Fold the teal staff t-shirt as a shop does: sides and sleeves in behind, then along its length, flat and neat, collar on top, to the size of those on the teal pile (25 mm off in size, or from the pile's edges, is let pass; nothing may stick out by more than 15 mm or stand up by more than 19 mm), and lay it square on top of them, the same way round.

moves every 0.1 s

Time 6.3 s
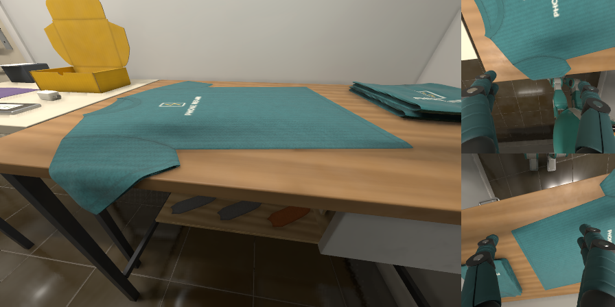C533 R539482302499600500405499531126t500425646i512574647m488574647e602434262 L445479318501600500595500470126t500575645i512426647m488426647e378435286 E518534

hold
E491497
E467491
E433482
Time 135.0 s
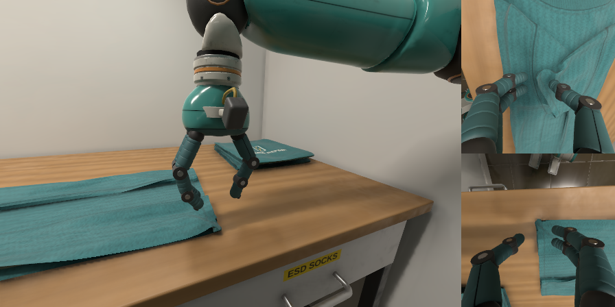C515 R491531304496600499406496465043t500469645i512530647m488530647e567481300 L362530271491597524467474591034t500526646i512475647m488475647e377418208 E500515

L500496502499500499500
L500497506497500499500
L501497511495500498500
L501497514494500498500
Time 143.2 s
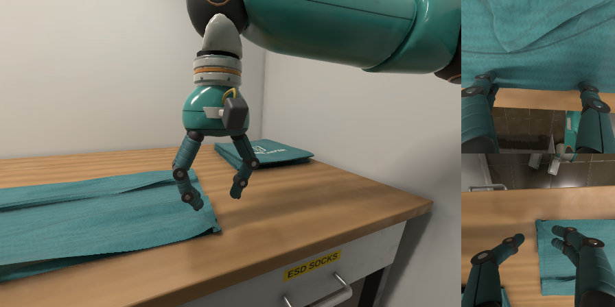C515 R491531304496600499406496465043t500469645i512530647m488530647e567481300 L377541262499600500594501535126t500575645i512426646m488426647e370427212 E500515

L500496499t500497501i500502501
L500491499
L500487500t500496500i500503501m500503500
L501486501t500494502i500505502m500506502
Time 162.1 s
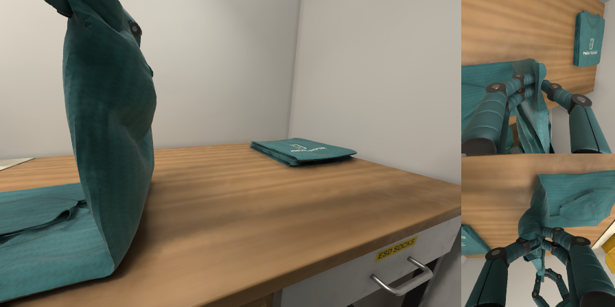C515 R463477293487593535406499466000t500492642i512510644m488508644e537447297 L446476341538587533587454521003t500511643i512490644m488491644e379463275 E500515

R517500504500501500500e516499503 L516500503 B496517501
R517500504 L517500504 B496517500
R516500503 L517500503 B496517500
R517500503 L518500504 B497517501
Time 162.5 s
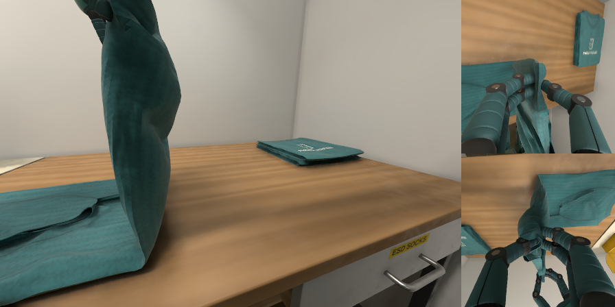C515 R471477295487593535406499467000t500492642i512510644m488508644e544448299 L454476343538587532587454521003t500511643i512490644m488491644e384463280 E500515

R518500504 L518500504 B497517501
R518500504 L517500504 B496517501
R518500504 L518500504501501500500 B496517500
R517500503 L518499503 B496517500
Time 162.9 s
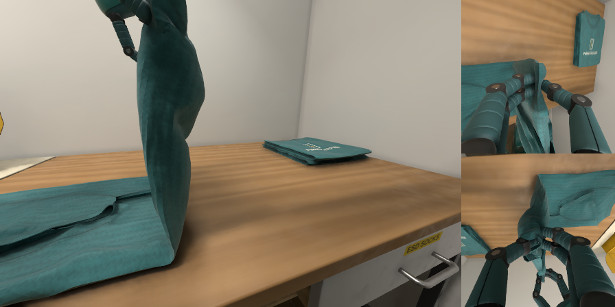C515 R479477297487593535406499467000t500492642i512510644m488508644e552449300 L461476345538587533587454520003t500511643i512490644m488491644e389463284 E500515

R517500503 L518500504 B497517501
R518500504 L518500504 B497517501
R518500504 L517500504 B496518501
R518500503 L518500503 B496518500
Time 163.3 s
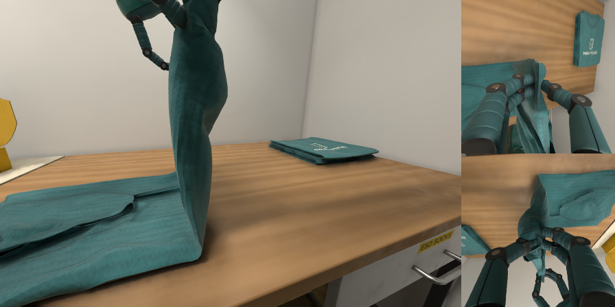C515 R486477298487593535406499467000t500492642i512510644m488508644e559451300 L469476346538587533587454520003t500511643i512490644m488491644e395462288 E500515

R517499503 L517499503 B496517500
R517500504 L517500504 B497517501
R518501504500501500500 L519500504 B497517501
R517500504 L518500504 B496517500
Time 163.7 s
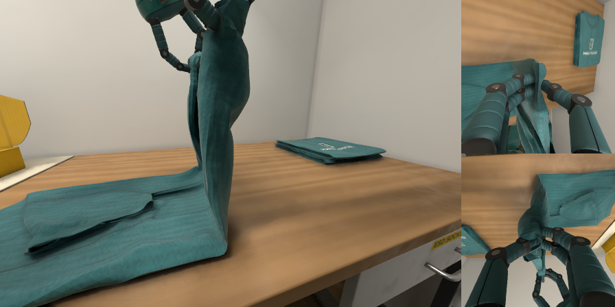C515 R494477300487593535405499467000t500492642i512510644m488508644e567452299 L477476348538587533587454520003t500511643i512490644m488491644e401462292 E500515

R517500503 L517500504 B496517500
R517500503 L517499503 B496517501
R517500504 L517499504 B497516501
R517500504 L517500504 B497516501
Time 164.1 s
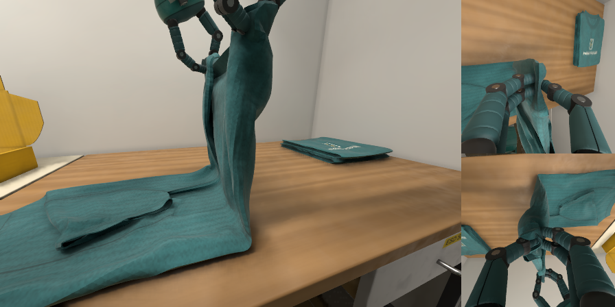C515 R502477301487593535405499468000t500492642i512510644m488508644e575454298 L485476349538587533587454520003t500511643i512490644m488491644e407461295 E500515

R517500503 L517500504 B497516500
R516500502 L517500503 B496516500
R516500503 L516500503 B496516501
R516500503 L516500503 B497516501
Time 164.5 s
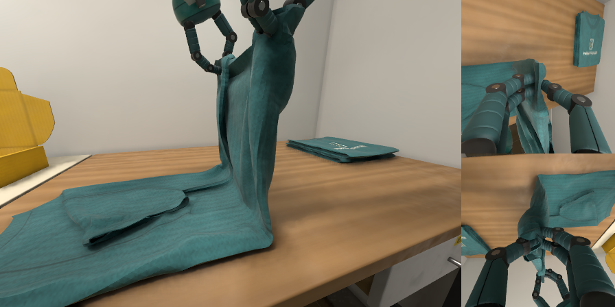C515 R509477303487593535405499468000t500492642i512510644m488508644e582455296 L492476351538587532587454520003t500511643i512490644m488491644e413460297 E500515

R515500503 L516500503 B497516500
R516500504500501499500 L516500504500501499500 B497516500
R515499503 L516500503 B497515501
R514499502 L515499503 B497514501
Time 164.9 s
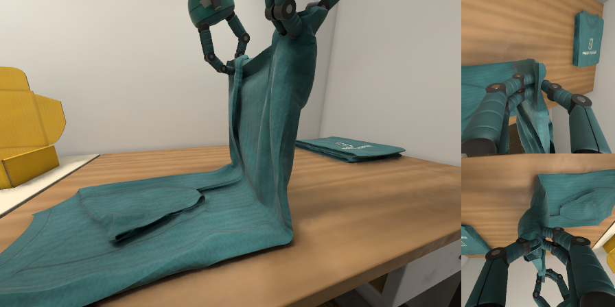C515 R516477304488593535405500468000t500492642i512510644m488508644e589456294 L499476352539586532587454519003t500511643i512490644m488491644e420459299 E500515

R515501503 L515500503 B497514500
R515501503 L515500503 B497514500
R514500503 L514500503 B497514501
R513499502 L514499503 B497514501
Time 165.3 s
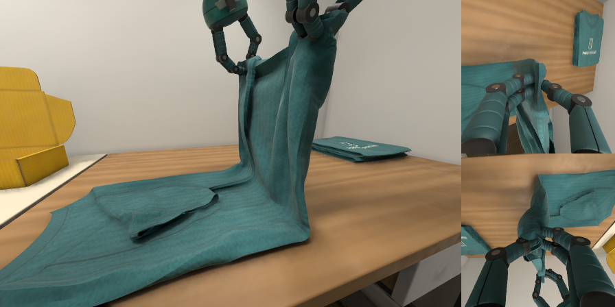C515 R522477306488593535405500468000t500492642i512510644m488508644e595457291 L505476354539586532587454519003t500511643i512490644m488491644e425458300 E500515

R513500502 L513499503 B497513500
R513500503 L513500502 B497513500
R513500503 L513500502 B498513500
R513500502 L513500503 B498512501
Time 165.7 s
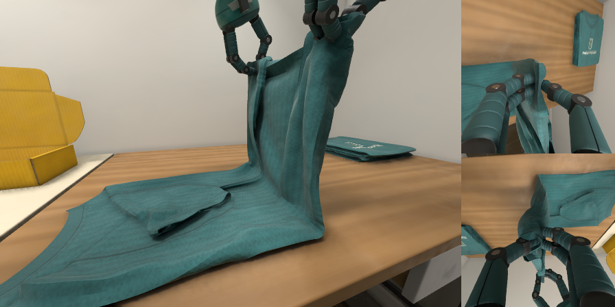C515 R528477307488593535405500468000t500492642i512510644m488508644e600458288 L511476355539586532587454519003t500511643i512490644m488491644e431457300 E500515

R512500502 L512500503 B498511501
R512500502 L512500502 B497511500
R511500502 L511499502 B497511500
R510500502 L510500502 B498511500
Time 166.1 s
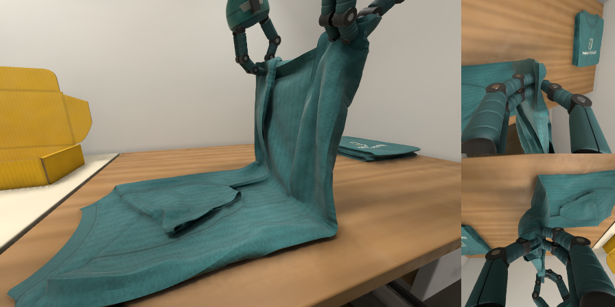C515 R533477308488593535405500468000t500492642i512510644m488508644e605459285 L516476356539586532587454519003t500511643i512490644m488491644e436456300 E500515

R510500502 L510500502 B498510501
R510500503 L511501502 B498509500
R510500501 L510500502 B498509500
R509499501 L509499502 B498509500
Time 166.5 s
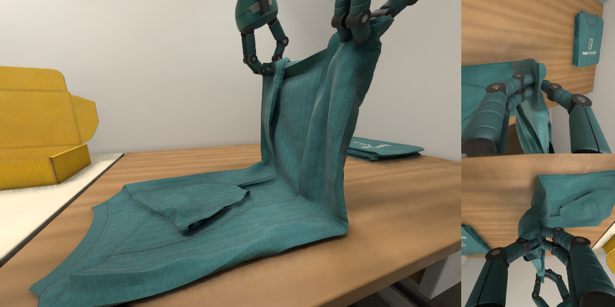C515 R537477309488593535405500468000t500492642i512510644m488508644e608460282 L521476357539586532587454519003t500511643i512490644m488491644e441455300 E500515

R507500502 L508499502 B498508501
R507500502 L507500502 B499508501
R508500501 L508500501 B499507500
R507500501 L507500501 B499507500
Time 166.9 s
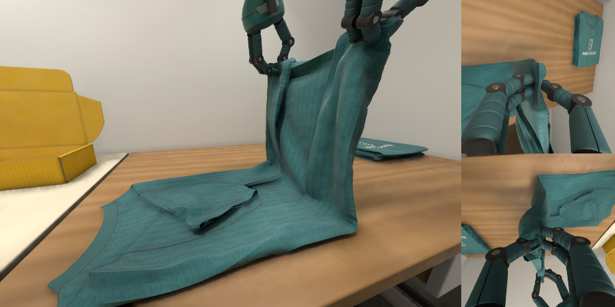C515 R541477309488593535405500468000t500492642i512510644m488508644e611460279 L524476357539586532587454519003t500511643i512490644m488491644e445455300 E500515

R507500501 L506500501 B498506500
R506500501 L506500501501501500500 B498506500
R505500501 L506500501 B499505500
R504500501 L505499501500500500500 B500505500
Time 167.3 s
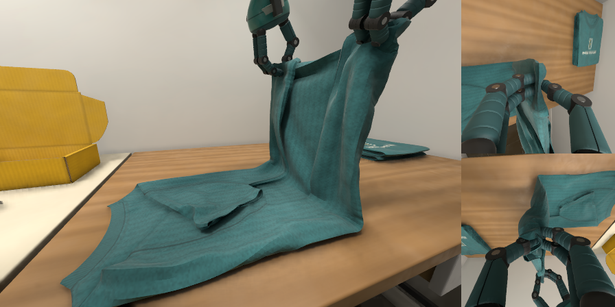C515 R543477310488593535405500468000t500492642i512510644m488508644e613461277 L527476358539586532587454518003t500511643i512490644m488491644e447454300 E500515

R504500501 L504500502 B499504500
R504500501 L504500501 B499504500
R504500500 L504500500 B499503500
R503500500 L503500500 B500502500
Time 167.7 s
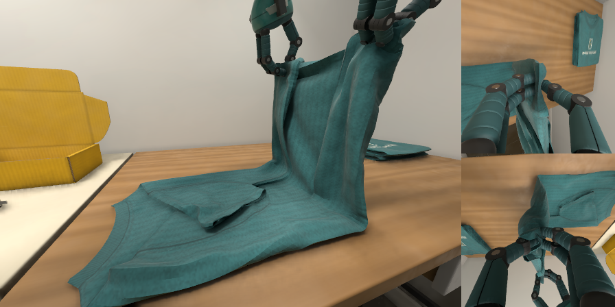C515 R545477310488593535405500468000t500492642i512510644m488508644e615461276 L529475358539586532587454518003t500511643i512490644m488491644e450454299 E500515

R502500501 B500502500
L501500501
R500500500 B499501500
R501500499 L501499500
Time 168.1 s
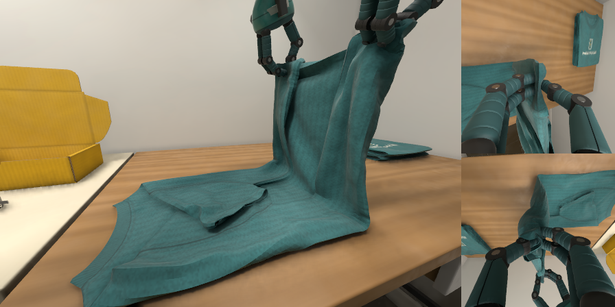C515 R546477310488593535405500468000t500492642i512510644m488508644e615461275 L529476359539586532587454519003t500511643i512490644m488491644e450453299 E500515

hold
hold
hold
hold
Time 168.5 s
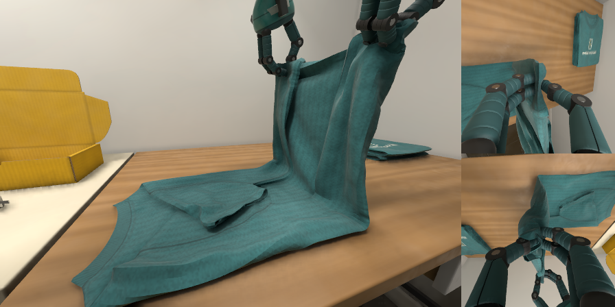C515 R546477310488593535405500468000t500492642i512510644m488508644e615461275 L529476359539586532587454519003t500511643i512490644m488491644e450453299 E500515

hold
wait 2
R498500499 L498501500
R496501498e498494500 L496501499
R492502497501501499500e496491502 L492502497
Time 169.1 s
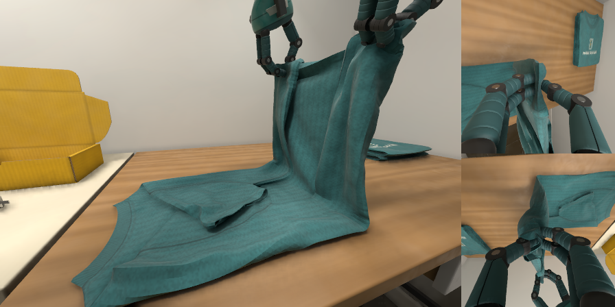C515 R545477310489593536405500469000t500492642i512510644m488508644e615460275 L528476358539586532587454518003t500511643i512490644m488491644e449454299 E500515

R489503496501501498500e494491505 L488502496499500499500
R484504495501501498500e490489508 L484504495
R481504494501501498500e488486509 L482504494499500498500
R479505493501501497500e485484511 L479506492498500498500
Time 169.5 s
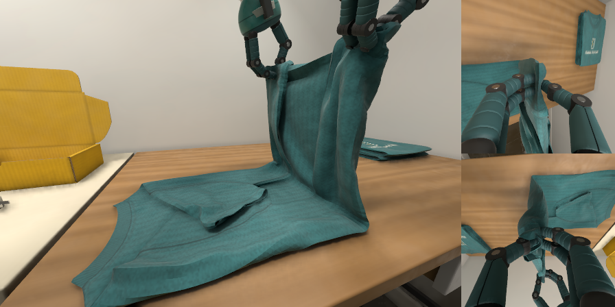C515 R538479307492593537405504470000t500492642i512510644m488508644e611455278 L521478356541586531586452519003t500511643i512490644m488491644e441457300 E500515

R477507492501501496500e482483513 L477507491498501498500
R476508491501502497500e479482513 L475508492498501499500
R475509491501502497500e477480513 L475509492498500499500
R475511491501502496500e474481514 L476512491498500498500
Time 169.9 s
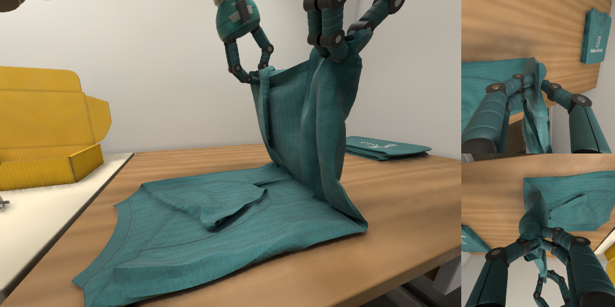C515 R527483303499592539404510473000t500492642i512510644m488508644e602447284 L511482352543586528585451520003t500511643i512490644m488491644e428462300 E500515

R476512492501501496500 L476512491498500498500
R476514492501501496500 L476514492498500498500
R477516492500502496500 L477517492498501498500
R478516493501502496500 L478517492498501498500
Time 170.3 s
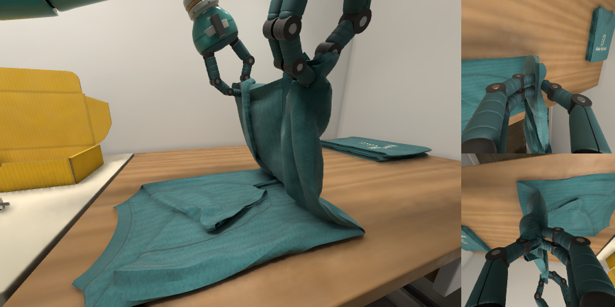C515 R517490300506592540405517475000t500492642i512510644m488508644e588445291 L500489348545585526584449521003t500511643i512490644m488491644e416468298 E500515

R479518493501502495500e469473503 L479517493498500499500e486508497
R479519493500502495500e468470501 L480518493498500499500e479516493
R480518493500502496500e467483503 L480519492498500498500
R480521492500502495500e464495507 L480522493498500498500
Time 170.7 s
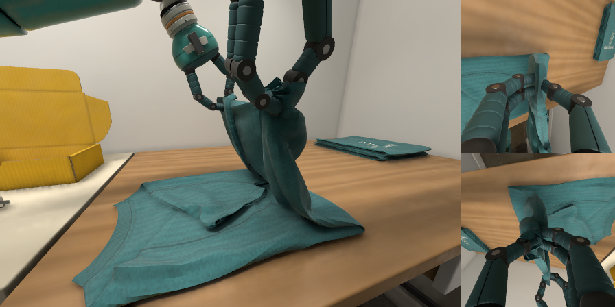C515 R508498297514591540405524478000t500492642i512510644m488508644e573437294 L491496345547585524582448523003t500511643i512490644m488491644e406474295 E500515

R480519494501502495500 L481518494499500498500
R480521493500501495500 L480521493498500499500
R480521493499501495500e464503504 L480521493498501499500
R480520493499502495500e462496499 L480520493
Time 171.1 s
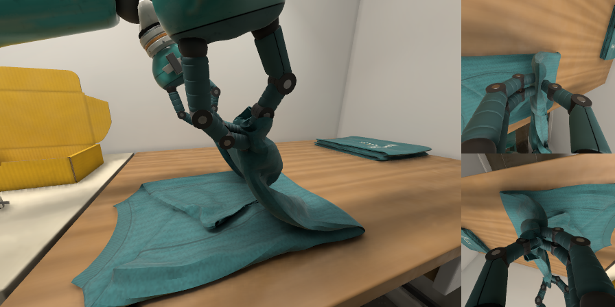C515 R499507293522589539407532480000t500492642i512510644m488508644e556438296 L483505342549585522582447523003t500511643i512490644m488491644e397480289 E500515

R479519493499502495500e462499498 L480520493499500499500
R479520493498501494500 L480520493498500499500
R480520493498501494500 L481519493
R481519493498501495500 L481519493499500500500
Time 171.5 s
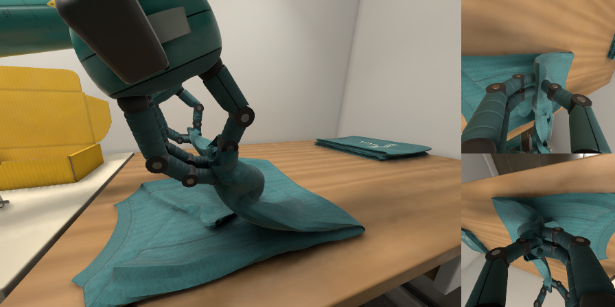C515 R491516290531588537410540482000t500492642i512510644m488508644e540440296 L474514339549585520581447524003t500511643i512490644m488491644e389484283 E500515

R481519493498501495500 L481519493499500500500
R481519494498501495500 L482518494499500499500
R482518495498501495500i500483492 L483518494498500499500
R484516495498501496500 L484517495
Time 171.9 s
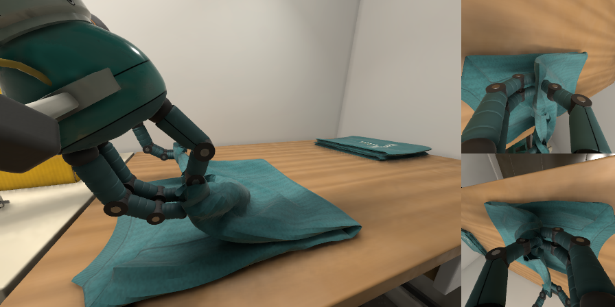C515 R483524288539586533413546482000t500492642i512509644m488508644e527447294 L466522336550585518581447525003t500511643i512490644m488491644e383487277 E500515

R485516495497501496500 L485515495499500500500
R486515495497500496500 L487514495499500500500
R487513496498500497500 L488513496
R489511496499500498500e484506493 L489512496499500500500
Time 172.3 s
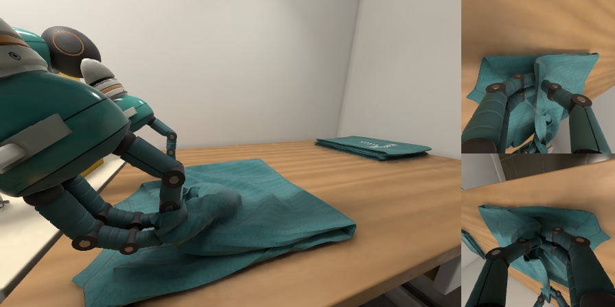C515 R477530285544585530416550481000t500492642i512509644m488508644e519453292 L461528334550585517581447526003t500511643i512490644m488491644e379489272 E500515

R490510497499501498500e484503492 L491511496
R492508498499500498500e486500492 L493508498
R494507498498500499500e489497493 L494506498499500499500
R496504499499500499500e494499496 L496504499
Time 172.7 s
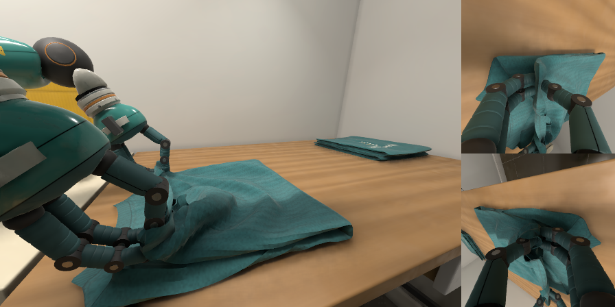C515 R474533284546584528417552480000t500492642i512509644m488508644e513453288 L458531333551585516580447527003t500511643i512490644m488491644e377490270 E500515

R498503499e496502498 L497503499
L499501500
hold
hold
hold
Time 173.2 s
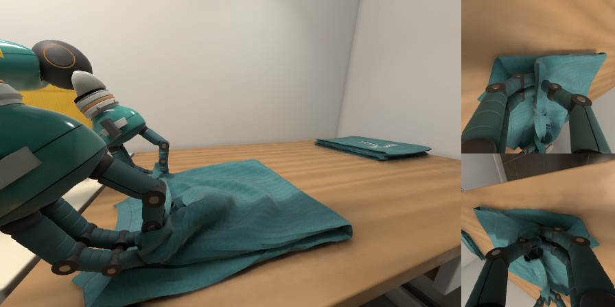C515 R474534284546584528417552480000t500492642i512509644m488508644e512453288 L457532333551585516580447527003t500511643i512490644m488491644e377490269 E500515

R498501499 L499501499
R497501499 L498502499
R497502498 L496503499
R497503498 L496503499
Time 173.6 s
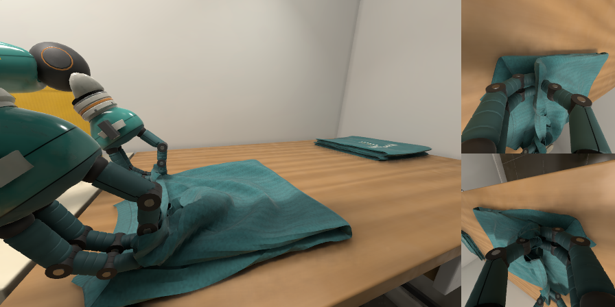C515 R473535284546584528417552480000t500492642i512509644m488508644e511454287 L456533333551585516580447527003t500511643i512490644m488491644e376490268 E500515

R496503498 L496503499
R496502498 L496503499
R497502498 L497503499
Rm500484493 L498502499t500476487i500517493
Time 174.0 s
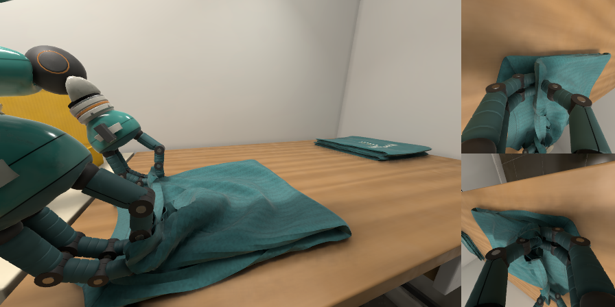C515 R471536283546584528417552480000t500492642i512509644m488508644e510455287 L455534332551585516580447527003t500511643i512490644m488491644e375491267 E500515

Rt500514493i500488495m500489496 Lt500482491i500512495m500512495
R500499500t500501500i500499500m500500501 L499499500t500496498i500501500m500501500
R499499500t500491503i500507502m500508502 Lt500505501i500494502m500493502
R499499500t500489503i500509502m500510502 L499498500t500508502i500491502m500491502
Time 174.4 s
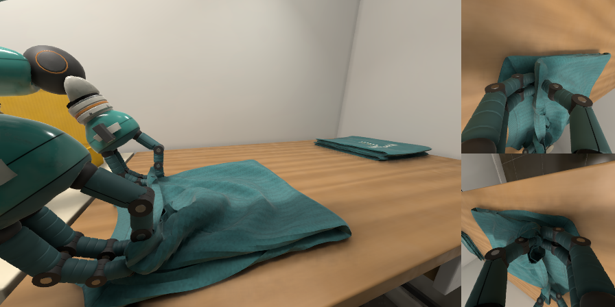C515 R471535283546584528417552480007t500488644i512512645m488512645e509455286 L454534332551585516580447527009t500514644i512487645m488487646e375491267 E500515

R499498499t500487503i500511502m500512502 Lt500510502i500489502m500489502
Rt500493501i500506501m500507501 L500498500i500493501m500493501
R499499500t500495500i500505500m500505500 L500498499t500505500i500495500m500495500
R499499500t500497500i500503500m500503500 L499498499t500503500i500497500m500497500
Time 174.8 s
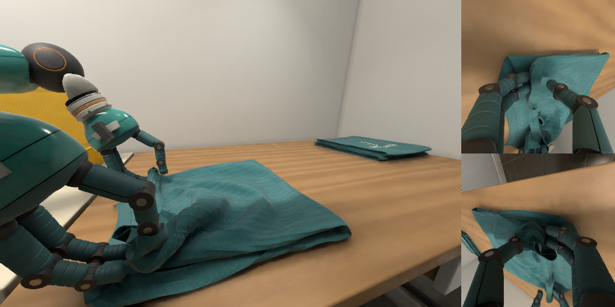C515 R471535283546584528417552480026t500478646i512521647m488521647e509455286 L454533332551585516580447527026t500522646i512479647m488479647e375490267 E500515

R499498500t500496500i500504500m500504500 L499499500t500504500i500496500m500496500
Ri500504500m500504500 L499499500i500496500
R499498500t500496500i500505500m500505500 L500498500t500504500i500496500m500496500
Rt500497500 L499498500i500497500m500497500
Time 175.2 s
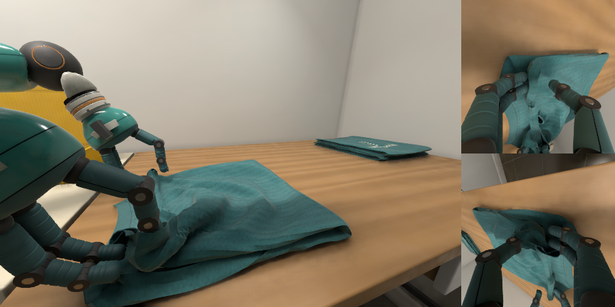C515 R470534283546584528417552480034t500474646i512525647m488525647e509454286 L454532332551585516580447527035t500526646i512475647m488475647e374490267 E500515

R498498499 L498498499
R496498498 L496498499
R494497498 L494497498
R491496497 L491496497
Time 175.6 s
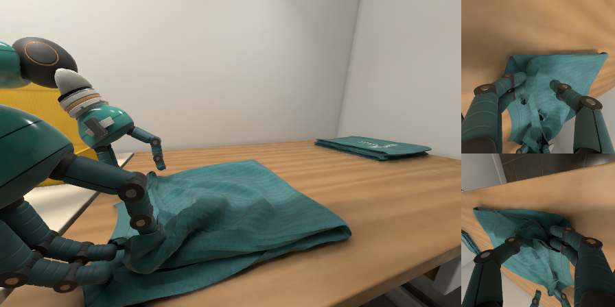C515 R468533282546584528417552480037t500472646i512527647m488527647e508454285 L452531331551585516580447527037t500528646i512473647m488473647e373489265 E500515

R489495496 L489495496
R487494496 L487494496
R487494495 L486494496
R487493495 L487494495
